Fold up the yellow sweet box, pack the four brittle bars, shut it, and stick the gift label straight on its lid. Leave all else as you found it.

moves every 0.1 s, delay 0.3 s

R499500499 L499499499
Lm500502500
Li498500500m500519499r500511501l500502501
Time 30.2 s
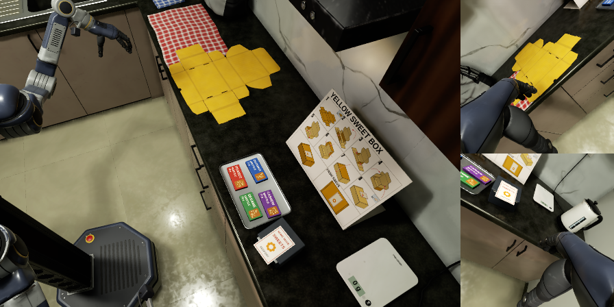C558 R481720260500600500597500526096t515488623i521606624m504606625r487607622l472604602e400719239 L378706505500600500403500474096t515512623i521394624m504394625r487393622l472396602e317707458

Li496500500m500544485r500542494l502524507
R499499500 Li495500500m502554462r502563467l506554496
Lm502539457r503549448l507560467
Li498500500m502516471l504536455
Ll501509467
Lm500501494r500500496l500499488
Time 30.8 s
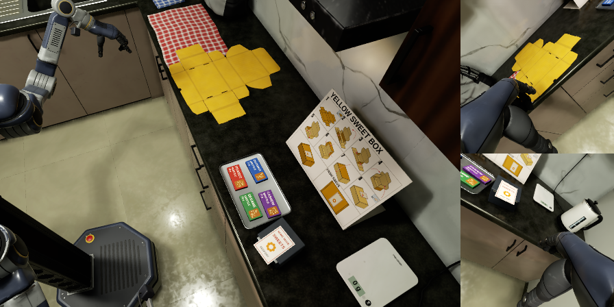C558 R481720260500600500597500526096t515488623i521606624m504606625r487607622l472604602e400719239 L378706505500600500403500474079t515512623i517394624m504441607r488440612l475426609e317706458

Lm500500495r500499495l501500495
Rm500498500 Ll501499496
Ri498500500m500481499r500489501l500498501
Ri496500500m500456485r500458494l502476507
Ri495500500m502446462r502437467l506446496
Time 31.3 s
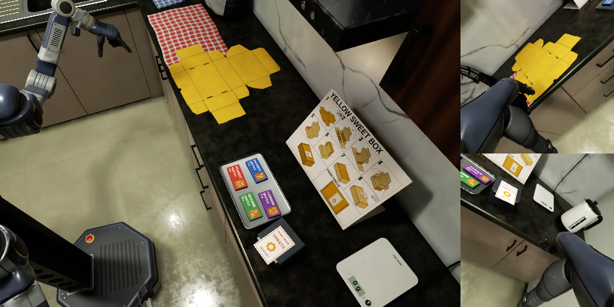C558 R481720260500600500597500526096t515488623i521606624m504606625r487607622l472604602e400719239 L378706505500600500403500474071t515512623i515394624m506457575r490461569l479462562e317706458

Rm502461457r503452448l507440467
Ri498500500m502484471l505464455
Rl501491467
Rm500499494l500501486
Rt500501500i500499500m500500495r500500495l500501495 Lt500499500i500501500
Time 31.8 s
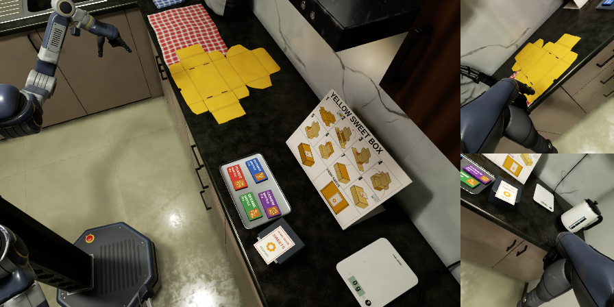C558 R481720260500600500597500526073t515488623i516604624m506547590r489542589l477547595e400719239 L378706505500600500403500474072t515512623i515394624m506457574r490460566l479461559e317706458

R495501506501495499500t500509501i500491501l500501497 L504503488500505499500t500491502i500509502
R488504517502488498500t500514501i500488501 L512508469499512498500t500487501i500512501
R484506524503483498500t500514499i500485495 L516511457498517497500t500486499i500515496
R483506526503482498500t500512493i500486488 L518512455498518496500t500489494i500512491
R483505526503482498500t500513485i500487484 L518512455498518496500t500489488i501513483e506519490
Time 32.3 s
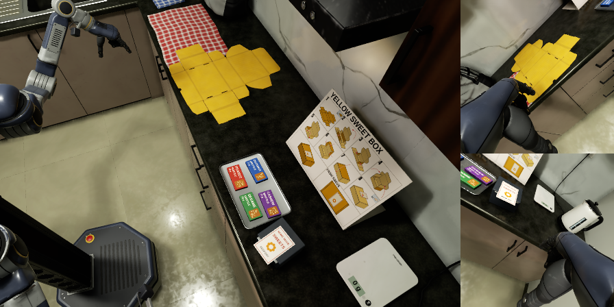C558 R480720262500600500596500529066t515491624i515601625m506543574r490540567l479539560e399720239 L379706503500600500403500477067t515509624i515398625m506457574r490460566l479461559e317708458

R483506526504482498500t501510485i501489489 L517512454498518497500t501489484i501511487e506517491
R483506526504481498500t501511490i501490495 L517512455498519497500t501488488i501510493e509517491
R483506526503481498500t500505497i500502500 L518512455498519496500t500490494i500505499e508515491
R484506526503482498500t500507497i501496497m500500499r500501499l501500499 L518512455498518496500t500494498i501504498m500500499r500500499l500500499e502510493
R483506526504482498500t500503499i500496499m500500501r500501500l501500500 L518512455498518497500i500503500m500500501r499500500l500501500e503509494
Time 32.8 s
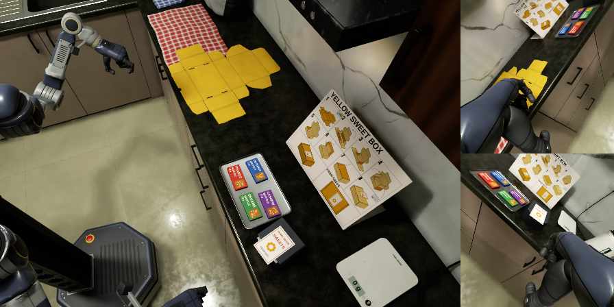C558 R471723276503600507581494558031t516514611i516577609m506543574r490540566l478539560e396726243 L389713479506600496401506510032t516487613i516423609m506457574r490460566l479461559e321718453

R483505526504482498500i501495500m500500501 L517512456498518497500m500500501r500500501e510511493
R484505526503482498500t501501500i500498501r500500501 L518512456498518496500t500499500r500500501l500500501e514513492
R484506526503482498500t501502500 L518512455498518496500i500502499e509508495
R483506526503482498500t501506499i501493498m500500498r500500499l500500499 L518512455497518496500t501492498i502509497m500500497r500499498l500499498e507503498
R483506526503482498500t499500500i500499500m500500499r499500500l500499500 L518512456498518496500t501500500i500501500m500499500r500499500l501500500e512505497
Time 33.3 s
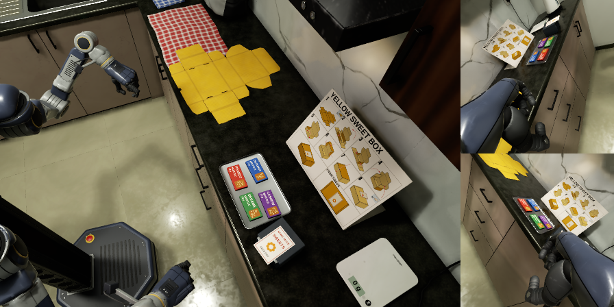C558 R462727291504599514556486582019t516522606i517570607m506543575r490541566l479539559e394731247 L400720455509599491411513543019t516477606i517430608m506457575r490460566l479461559e325725449

R484506526503482498500t500499500i500502500 L518512456498518496500t500501500i499497501m500500501l500500501e518508496
R484506526503482498500m500500501 L518512455498518497500r500500501l500500501e520507496
R484506526504482498500 L518512455498518497500e522506496
R484505526504482498500r501500500l500501500 L518512456498517496500e523505495
R483505526503482498500 L517512456498517496500e525504495
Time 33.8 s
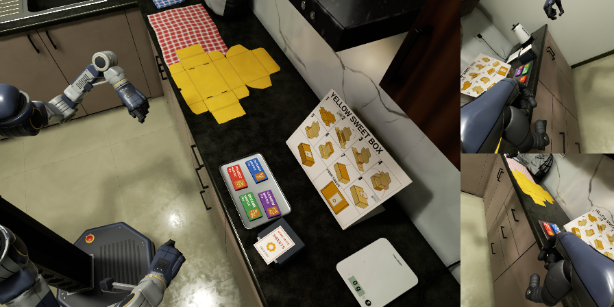C558 R454730305502598520524480595016t517525606i517568607m506543573r490540566l479539560e394734252 L411727430512598483432520570015t517475606i517432607m506456574r490459566l479461560e331729447

R487504519502487499500 L512509467499513497500e519502497
R494502508501494500500 L505504486499506499500
hold
hold
L498499500
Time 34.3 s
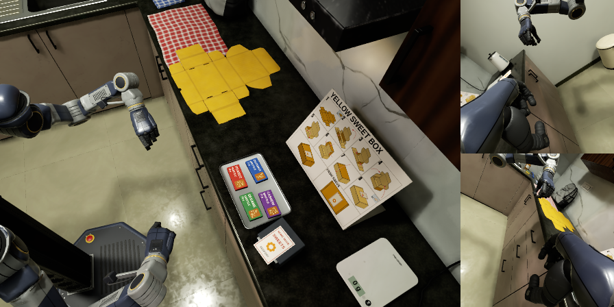C558 R445733319498597525493475596017t517524606i517570607m506543574r490540566l479539560e396736256 L421733407511597477458525587017t517476606i517430608m506457575r490459566l479461560e343731445

hold
hold
B502504501
B506511503
B510518505
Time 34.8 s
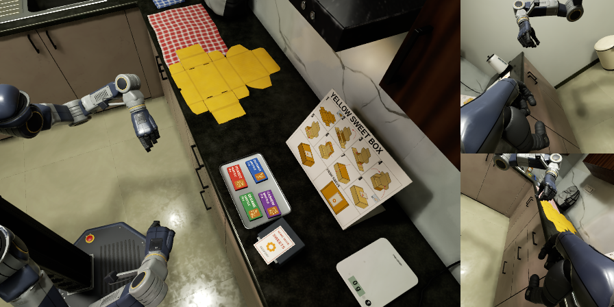C558 R445733319497597526491474596017t517524606i517570607m506543574r490540566l479539560e397736256 L421733407511597476459526587017t517476606i517430608m506457575r490459566l479461560e344731445

B514525506
B517531508
B521537510
B524542511
B526548512
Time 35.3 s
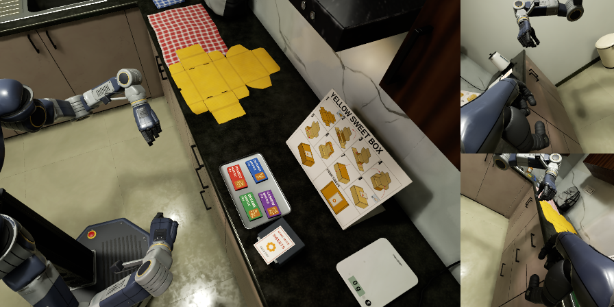C558 R447733328497597526490474596017t517524606i517570607m506543574r490540566l479539560e400736265 L422733415511597477458526587017t517476606i517430608m506457575r490459566l479461560e344731453

B528552514
B530555515
B531558515
B532560515
B533562516
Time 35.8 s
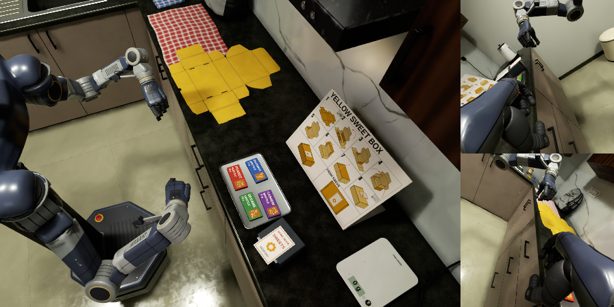C558 R454733360496597526486474596017t517524606i517570607m506543574r490540566l479539560e409736295 L425733446512597477454526585017t517476606i517430608m506457575r490459566l479461560e346731480

B534562517
B534561516
B533560515
B531558515
B530555515
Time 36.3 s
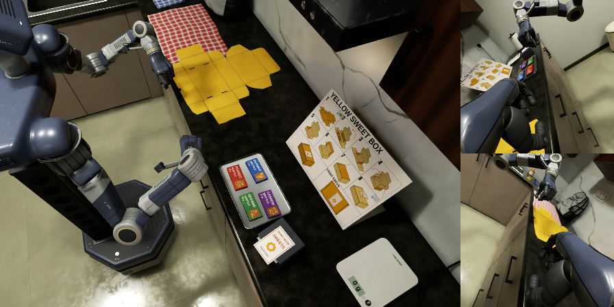C558 R460733405494597525480474595017t517524606i517570607m506543574r490540566l479539560e420736336 L426733489513597478449526582017t517476606i517430608m506457575r490459566l479461560e345731517

B528551514
B526547512
B523542511
B520536509
B516530508
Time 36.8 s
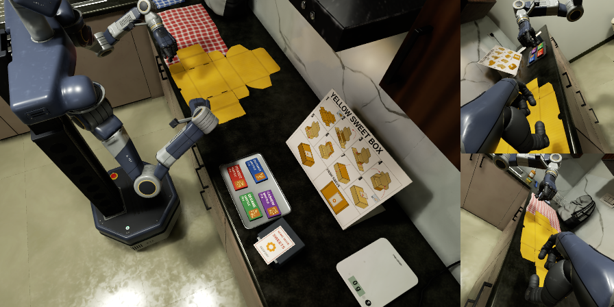C558 R464733447493597525475474593017t517524606i517570607m506543574r490540566l479539560e428736376 L425733529515597478444526579017t517476606i517430608m506457575r490459566l479461560e342731552

B513524506
B509517505
B506510503
hold
hold
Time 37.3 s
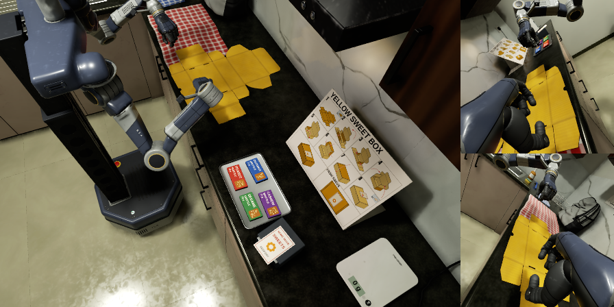C558 R465733472492597524472475592017t517524606i517570607m506543574r490540566l479539560e431736400 L424733553515597479442526577017t517476606i517430608m506457575r490459566l479461560e340731573

hold
hold
hold
R499522506498500499500 L501522503502500501500
R498544509496500499500 L502544503504500502500
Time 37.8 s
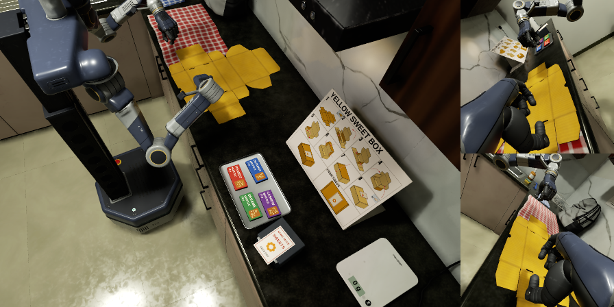C558 R465733475492597525471474592017t517524606i517570607m506543574r490540566l479539560e432736403 L424733555515597479441526577017t517476606i517430608m506457575r490459566l479461560e340731576

R498552509496501499500 L502551502503501503500
R498550507496501498500 L502549502503501502500e496511485
R498545505 L501544501e495510486
R498536503 L500537499e496509486
R499525500 L500526498
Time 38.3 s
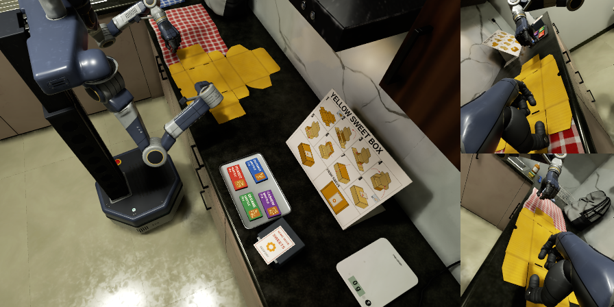C558 R465749478493598520472479593017t517524606i517570607m506543574r490540566l479539560e425741406 L425749557512598482441522578017t517476606i517430608m506457575r490459566l479461560e339736571

R499516499 L499515499
R499508499 L499507499
hold
Rt500500501 Lt501500501
hold
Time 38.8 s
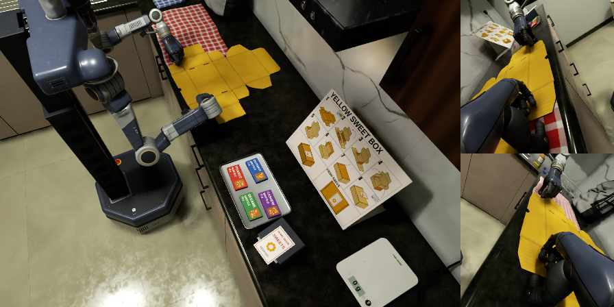C558 R465767480494598518471481594017t517524606i517570607m506543574r490540566l479539560e417746410 L425766557512598484441520578017t517476606i517430608m506457575r490459566l479461560e337740564

hold
R499502500t500499501 L499502499500500500500
R500503500 L499503500
hold
Rt501499502 L500503499
R500503501
Lt502501501
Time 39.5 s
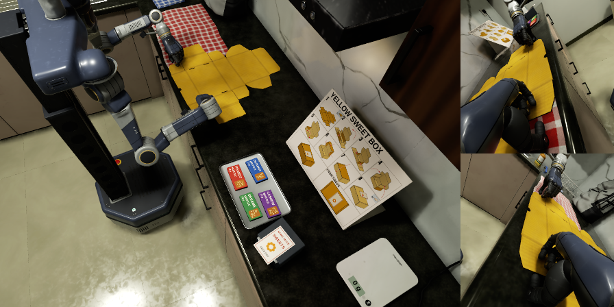C558 R465767479495598518471481594016t517525605i517570607m506543574r490540566l479539560e417746410 L425767557512598485441519579017t516475606i517430608m506457575r490459566l479461560e337740564

Rt500498502
R498503503 L501503497
R497503505t500498503 L502503495
R496503507 L502503493
R496503508 L503504493
R496503508 L503504493
R496503507 L502503493
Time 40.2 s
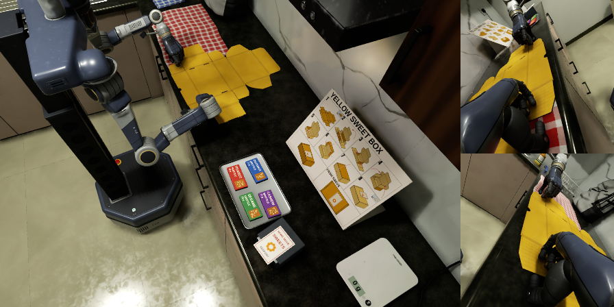C558 R465767480495598518472482594017t517524606i517570607m506543574r490540566l479539560e417746410 L425767557511598486441518579017t517476606i517430608m506457575r490459566l479461560e337740564

R496500505e501500498 L502500494498500500500
R497497505502499501500t501502501 L501497495
R497494504503499501500 L501493495497500499500t501498500
R496490504503500501500t501505498 L501490495497500498500
R495487504503500501500t501507497 L501487494497500498500t500496498
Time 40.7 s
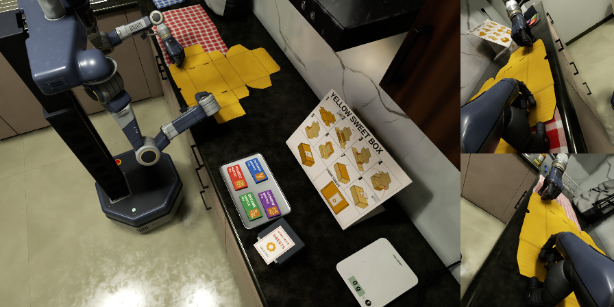C558 R464766482495598517472482594021t516521608i517570607m506543574r490540566l479539560e418746410 L427766555511598486441518578019t517477607i517430608m506457575r490459566l479461560e338741564

R495485505503500501500t501509496 L501485492497500498500
R494485508503500501500t502510496 L502484490498500498500t500494497
R493485510503500501500t502510496 L504485489t501493497
R492486512t502511496 L505486487498500499500t501492497
R492487514501500501500t502511496 L506487485
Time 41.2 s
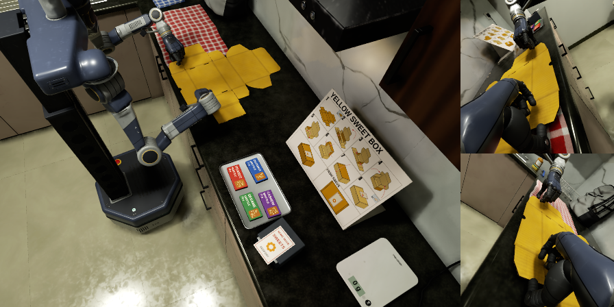C558 R463761484494598521471479593023t516519608i517570607m506543574r490540566l479539560e419745410 L427761554513597482441522578021t517480608i517430608m506457575r490459566l479461560e338740564

R492488516501503501500 L507488484499498500500t501492498
R492490515501505501500t502507499 L507490485500495500500e502500501
R495495509t501503501 L505494490
R497498503t501500502 L502498495499498500500
R498499501500501500500t500498503 Lt500500502
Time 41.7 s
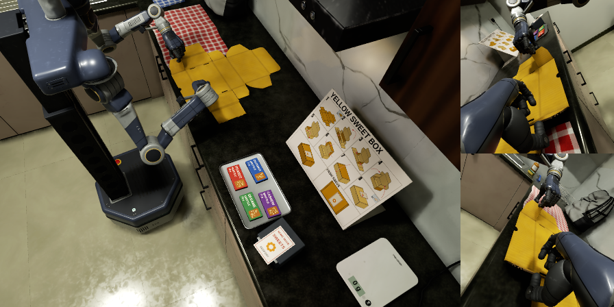C558 R461753489494597523473476593013t517528602i517570607m506543574r490540566l479539560e422744410 L430753548515597481440524577016t517475604i517430608m506457575r490459566l479461560e341739566

Rt500496505 Lt500502503
Rt500495505 Lt500503504
Rt500494505 Lt500504504
Rt501494504 Lt500505504
Rt501494504 Lt500505504
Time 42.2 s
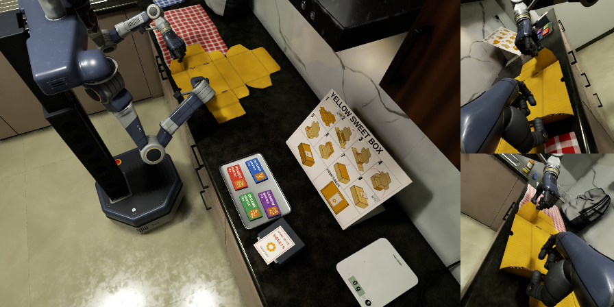C558 R459751491494597523477476594011t517530604i517570607m506543574r490540566l479539560e422744411 L431751546515597481437524574012t517471604i517430608m506457575r490459566l479461560e341739566

Rt501495504
Lt500504503
Rt501496503
hold
hold
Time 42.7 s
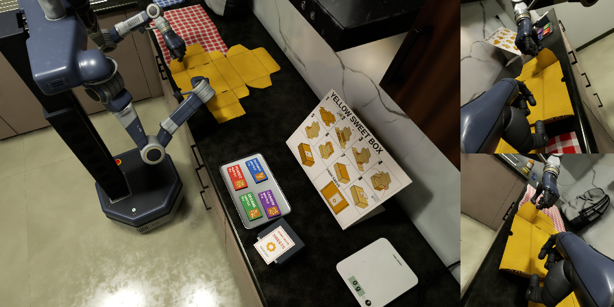C558 R460751491495597523477476594017t517525606i517570607m506543574r490540566l479539560e422744411 L431751546516597481437524574016t517475606i517430608m506457575r490459566l479461560e341739567

hold
R493504513501503501500 L506503487499497499500
R488505526502507501500t502499502 L513504477499493498500t501501502
R487511530502510500500 L515511473499490499500
R489519528501511500500t501496505 L515519475499489500500t501504505
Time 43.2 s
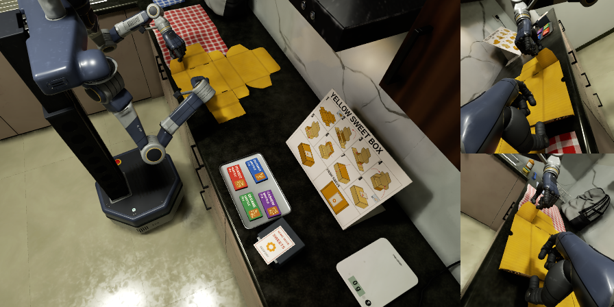C558 R460751491495597523477476594018t516523607i517570607m506543574r490540566l479539560e422744411 L431751546515597482437524574018t517477607i517430608m506457575r490459566l479461560e341739567

R491519523501512500500 L513519479499488499500t500503503
R492516516501512500500 L508516484500488499500
R494516510501510500500t500501500 L504516488500490499500
R496516506501507499500t500501499 L503517492500493499500t500499499
R498515503500504499500t500502499 L502515496500496500500t500499499e496504484
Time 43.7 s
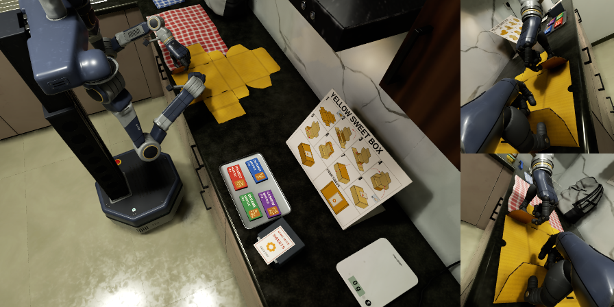C558 R455757505498597525494475597020t518522609i517570607m506543574r490540566l479539560e413749417 L439757535519597484425525561019t518478609i517430608m506457575r490459566l479461560e342745556

R499512502t500502498 L501512498t500498499e497501492
R499507501 L500507499t500499499e498501496
R499505501t499501500 Lt500499500
Rt500501501 Lt500499500
hold
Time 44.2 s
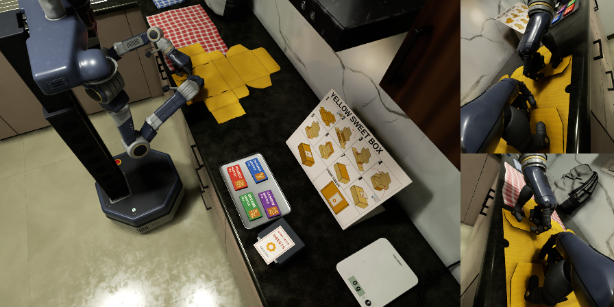C558 R453764508502597525505474597018t517523607i517570607m506543574r490540566l479539560e402751422 L441764532522597486419526552018t517477607i517430608m506457575r490459566l479461560e339749545

hold
R504485493501497500500e517496490 L497485508500504499500t501500501
R509466485501493500500e536491481 L494466518500507499500t501500502
R516460479501492500500 L494460526500508500500
R520463478500493500500 L495463529499507500500
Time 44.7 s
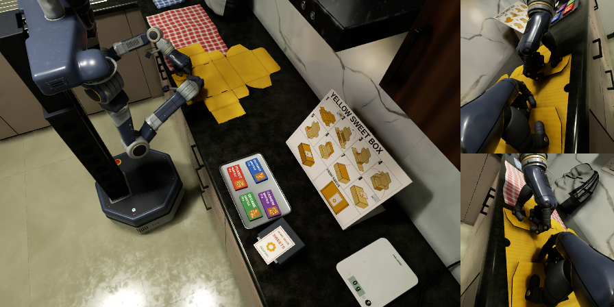C558 R453764507501597525504475597017t517524606i517570607m506543574r490540566l479539560e402751422 L440764532521597486419525553017t516475606i517430608m506457575r490459566l479461560e339749545

R526468477500494501500 L498468534499507500500t500500499
R531474479500494501500 L503474537500506500500
R536484486500495500500 L511483537500505500500
R538493494499496500500 L519493534501504501500
R541503502499496500500 L527503531501504501500e525477521
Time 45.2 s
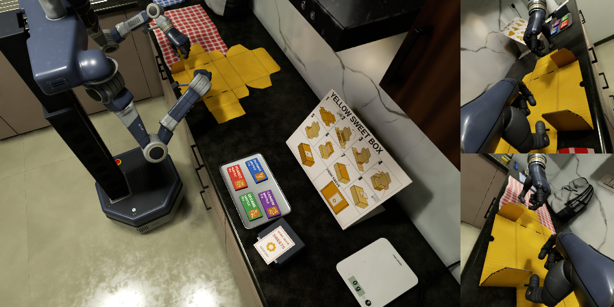C558 R465745496498597525492474596017t517525607i517570607m506543574r491540566l479539560e424744413 L438745548519597483427526564017t517475607i517430608m506457575r490459566l479461560e344739567

R543510508498496499500 L533511528501504501500e529478517
R544514511498497499500 L536515527502503501500e533479512
R544515512498498499500 L537515526502502501500e537479508
R544516512498498499500 L537515527502502501500e540477504
R542516512498497499500 L536516526502503501500e543475500
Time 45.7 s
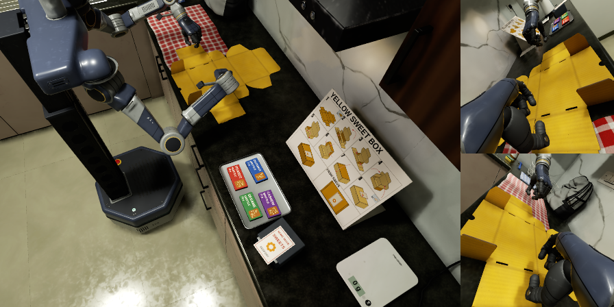C558 R487745497496597523484477596017t517525607i517570607m506543574r491540566l479539560e442732413 L452746566516597483432523570017t517475606i517430608m506457575r490459566l479461560e356727580

R539519511498497499500 L532519524502503500500e543475495
R532523509499498499500 L527524519502502500500
R517528505 L515528510
R504532502 L504531502
R498525500 L498525499
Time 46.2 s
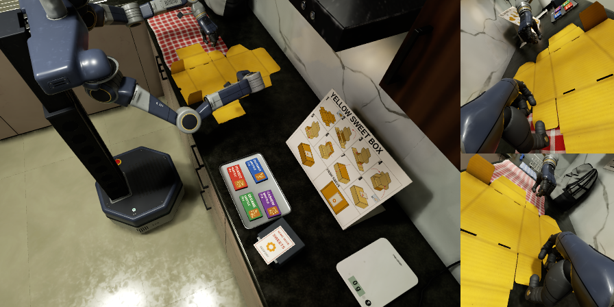C558 R510755504495598519479480596017t517525607i517570607m506543574r491540566l479539560e457718427 L471755580513598484436520574017t517475606i517430608m506457575r490459566l479461560e378714582

R498515499 L497515499501500500500
R498507499499500499500 L498507500
hold
Rt501499500
R499503499500500500500 Lt499501501
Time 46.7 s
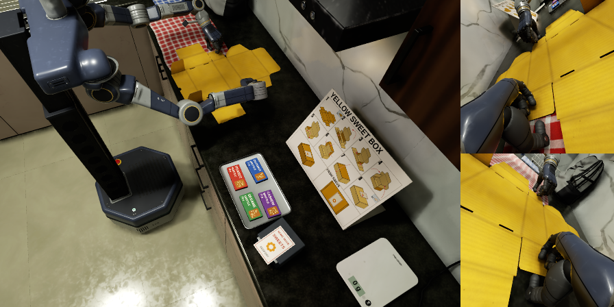C558 R513767505495598519478480596016t517525606i517570607m506543574r491540566l479539560e458716434 L474767582513598485436519574016t517475606i517430608m506457575r490459566l479461560e386712577

R499502499 L498504499
Rt501498501
R498502501 L499504497t499501501
R497502504 L500504495
R496502505 L500504494
R496503505 L500504494
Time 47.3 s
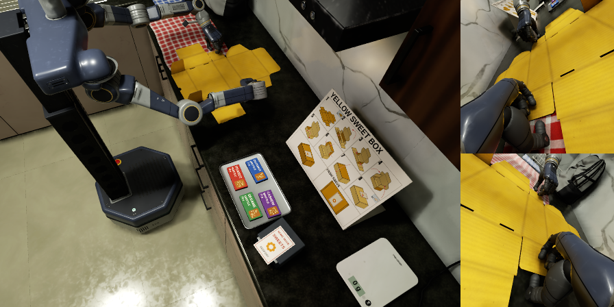C558 R513767505496598518478481596017t517525606i517570607m506543574r491540566l479539560e458716435 L474767582512598486436519574017t517475606i517430608m506457575r490459566l479461560e387712577

R496503505 L501504493
R496502505 L501503493
R496499505 L501501493
R496496504502499501500t501502500 L500497494498500499500
R496492504 L500493494t501498499
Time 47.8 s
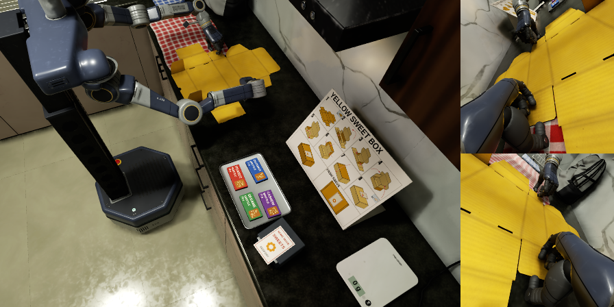C558 R513767507497598518478482596019t517523607i517570607m506543574r491540566l479539560e458716435 L475767580512598486436518574018t516477607i517430608m506457575r490459566l479461560e387712577

R496489504502500501500t501504498 L501490494498500498500
R495486505503500501500t501505498 L501486493497500498500t502496498
R494485506503500501500t501506497 L501485491497500498500t502495498
R493485508503500500500t502507497 L502485490t502495497
R493486510t502508497e501499498 L503486489t502494498
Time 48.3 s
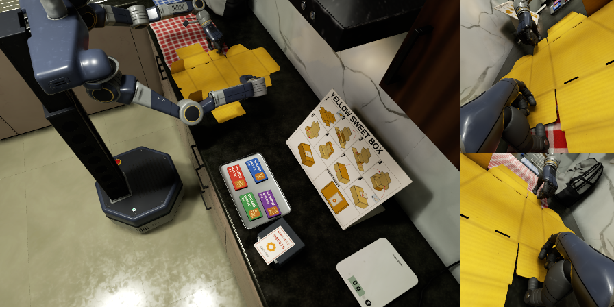C558 R513764508495598520478479595021t517520608i517570607m506543574r491540566l479539560e458716435 L476764579514598484436521574020t516479608i517430608m506457575r490459566l479461560e385713577

R492487512501500501500 L504486487499500500500t503494498
R491487513t502508498 L504487486e502497501
R490488515t502507498 L505489485t503495499e503496500
R491490515t502506499 L505490486t503496500e503497499
R493495509t501503500 L503493490t502498501
